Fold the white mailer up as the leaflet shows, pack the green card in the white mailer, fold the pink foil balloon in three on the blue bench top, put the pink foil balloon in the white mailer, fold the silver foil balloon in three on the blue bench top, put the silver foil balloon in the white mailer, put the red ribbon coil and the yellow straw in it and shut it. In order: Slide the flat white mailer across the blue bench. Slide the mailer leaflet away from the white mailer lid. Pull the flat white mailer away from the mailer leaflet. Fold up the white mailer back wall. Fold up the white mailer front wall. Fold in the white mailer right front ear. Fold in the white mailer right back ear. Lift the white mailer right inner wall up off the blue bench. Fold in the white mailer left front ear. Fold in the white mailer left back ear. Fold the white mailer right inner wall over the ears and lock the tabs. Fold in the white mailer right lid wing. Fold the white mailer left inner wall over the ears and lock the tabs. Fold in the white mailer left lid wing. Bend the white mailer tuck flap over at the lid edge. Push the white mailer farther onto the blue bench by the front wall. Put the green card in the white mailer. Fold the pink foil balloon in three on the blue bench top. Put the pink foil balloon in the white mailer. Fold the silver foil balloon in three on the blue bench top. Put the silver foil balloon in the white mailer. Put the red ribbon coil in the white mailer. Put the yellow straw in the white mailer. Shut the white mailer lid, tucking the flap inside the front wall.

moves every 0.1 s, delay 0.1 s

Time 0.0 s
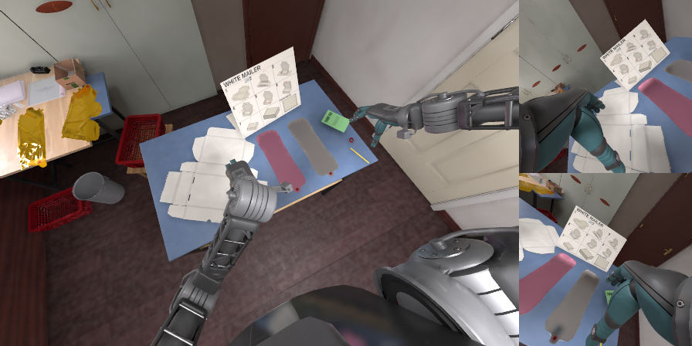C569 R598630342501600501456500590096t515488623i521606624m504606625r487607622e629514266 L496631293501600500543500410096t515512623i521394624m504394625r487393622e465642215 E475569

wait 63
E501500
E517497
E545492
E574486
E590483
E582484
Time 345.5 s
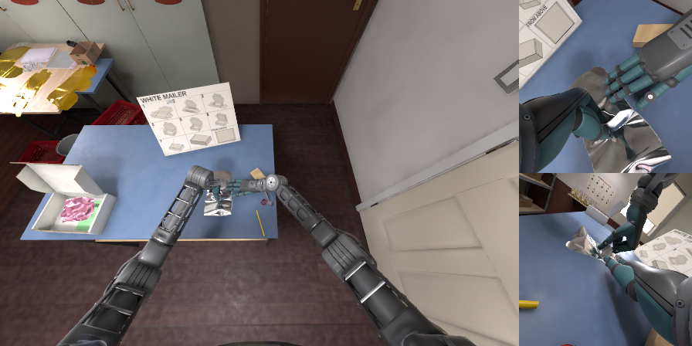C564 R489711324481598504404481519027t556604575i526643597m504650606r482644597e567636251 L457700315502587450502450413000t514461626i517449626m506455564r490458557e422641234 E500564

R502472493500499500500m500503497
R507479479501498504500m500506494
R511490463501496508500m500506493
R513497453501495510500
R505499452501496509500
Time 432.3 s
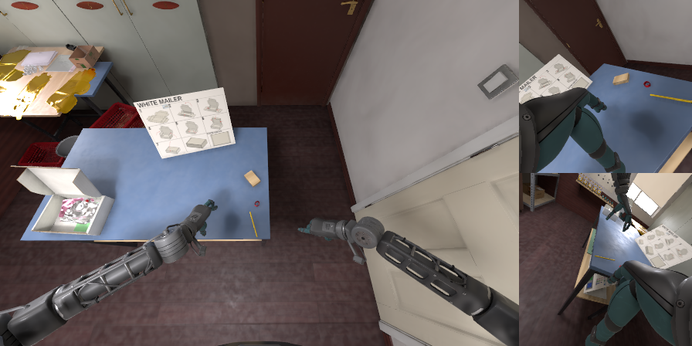C564 R562687273501600500405501530071t515488623i515605624m506543574r490540566e642603208 L456681285501600505475505403096t515512623i524399626m506394625r490460566e375611208 E500564

R480491515500516500500t500516497i500487501 L526505516499506500500t500485501m500512500
R480491515500516500500t500510491i500489494 L526505515499506500500t500490500i500508499m500512500
R480491514500516500500t500512484i500490490 L525505514499506501500t500490500i500510500m500512500
R480491515500516500500t501510486i501489483 L525505514500506501500t500494500i500510500m500512500
R480492515500516500500t501512491i501490487 L526504515500506500500t500496500i500510500m500511500
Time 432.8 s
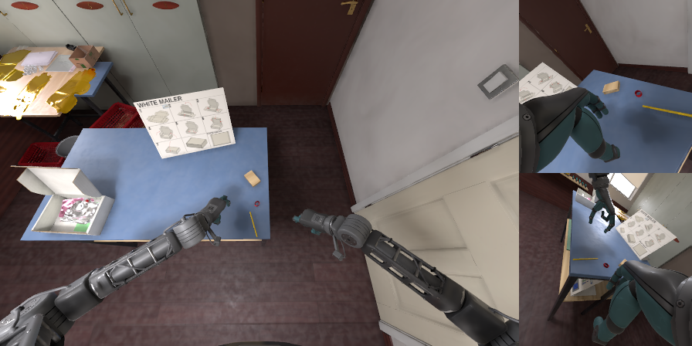C564 R551682281500600499417501556036t516513613i515584618m506543574r490540566e636614208 L469684293500600503465503406061t515490625i524414626m506414625r490460566e384622216 E500564

R481492514501515500500t501511496i501490492 L526505515499505500500t500497500i500504500m500505500
R488494509501509500500t501512499i501490498 L525505515499505500500i500504500m500504500
Ri502488500 L525505514499506500500t500497500
R501500500t500505500i501488500 L526505514499506500500t500501500i500501500m500501500
R501501499500500500500t500503500i500495500 L525505514499506500500t500496499i500503499m500503499
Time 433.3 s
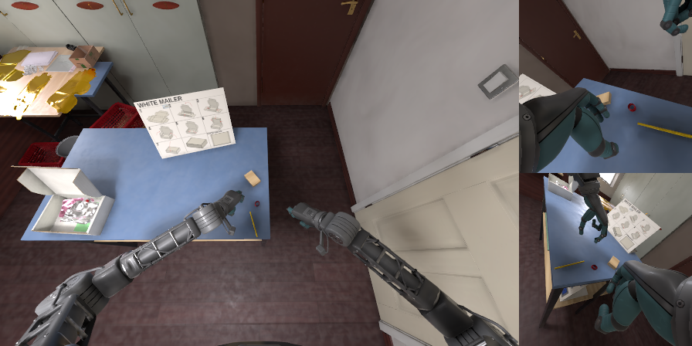C564 R545679285500600500428500569012t517528607i517566608m506543574r490540566e627625207 L483686301500600501455501411048t515486625i523422626m506423625r490460566e395630225 E500564

Rt500505500i500496500 L524505514500506500500t499500500i500501500m500500499
R500500500t500496499i501497499m500500499r500500499 L525505515500506500500t500495500i500502500m500502500e520504520
Rt500499500i500498500m500501500r500501500 L526505515499505500500t500499500i500499500m500499500e521503521
Rt500501500r500501500 L524504514499505500500t500499500m500499501
Rt500503500m500500501r500500501 L515502508
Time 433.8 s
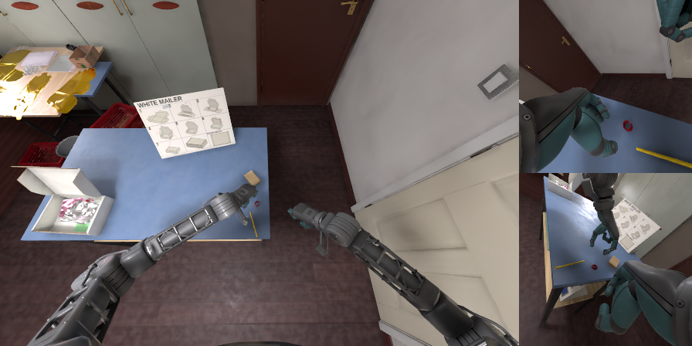C564 R545680285500600500428500570008t517529606i518561608m506543574r490540566e627625207 L496689309500600500446500416044t515483625i523424625m506424625r490460566e406633236 E500564

hold
Rt501501499i501497499m500500499r500500499
Rt500501500i500500499m500501500r500500499
Rt500501500m500500501
R500500500m500500501r500500501
R499500500
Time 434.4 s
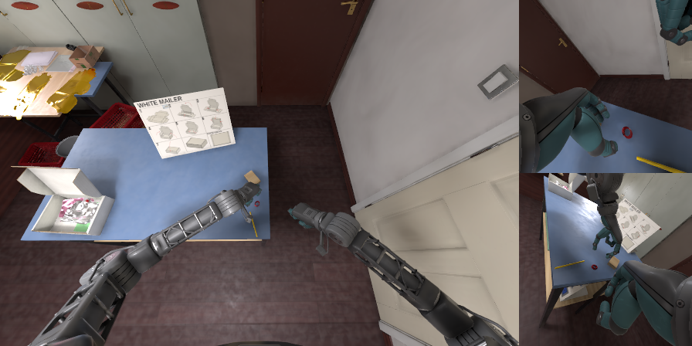C564 R545680285500600500428500569004t517533606i518561607m506544574r490540565e628625207 L499690310500600500444500417045t515483625i523423625m506423626r490460566e410633238 E500564

hold
hold
hold
L508516501i500501500m500501500
L515531502
L514533501
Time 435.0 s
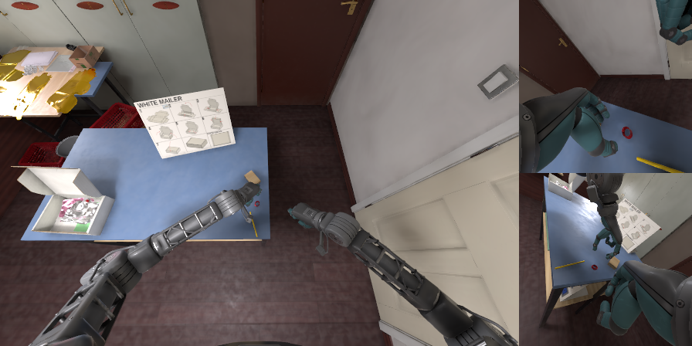C564 R545680285500600500428500569004t517533606i518561607m506544574r490541566e627625207 L500692310500600500444500417045t515483625i523423625m506423626r490460566e411634238 E500564

L507526501
L501522500
L500519500
L500512500
L500504500
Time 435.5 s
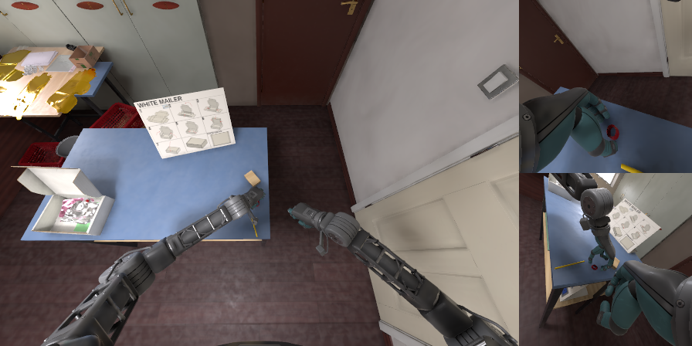C564 R545680285500600500428500569004t517533606i518561607m506544574r490541566e627625207 L503706311500600500444500417044t515483625i523424625m506424626r490460566e418638238 E500564

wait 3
L500500500
L500501500
L500502500
Lt500495500i500505500m500506500
L500501500
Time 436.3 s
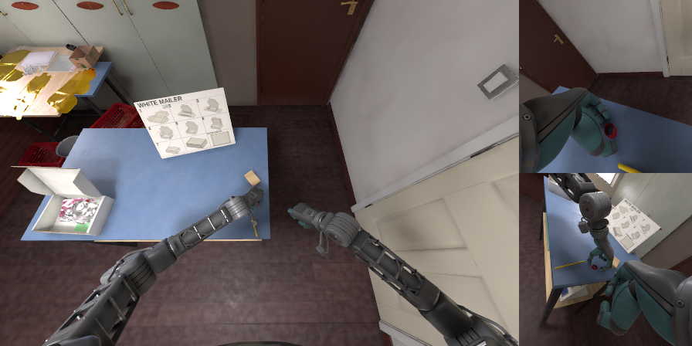C564 R545680285500600500428500569004t517533606i518561607m506544574r490541566e627625207 L503708311500600500444500417045t515483625i523424625m506424626r490460566e419638237 E500564

hold
Lt500495500i500504500m500506500
Lt500494500i500504500m500506500
Li500504500
Lt500493499i500504500m500506499
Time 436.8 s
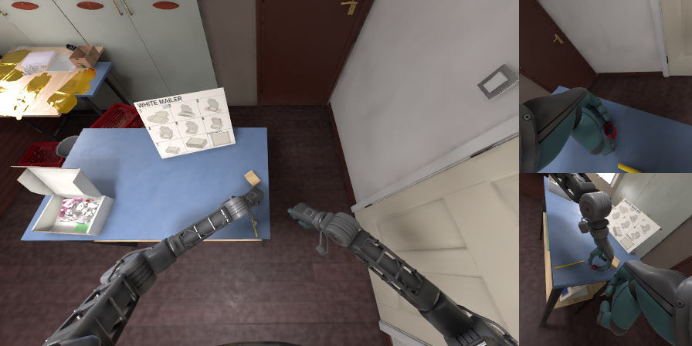C564 R545680285500600500428500569004t517533606i518561607m506544574r490541566e627625207 L503708310500600500444500417033t515479625i523431625m506433626r490460566e419638237 E500564

Lt500493499i500504500m500506499
Lt500493500i500504500m500505500
Lt500495500i500505500m500504500
Lt500500499i500499500m500504500
L500501500t500500499i500499500m500505500
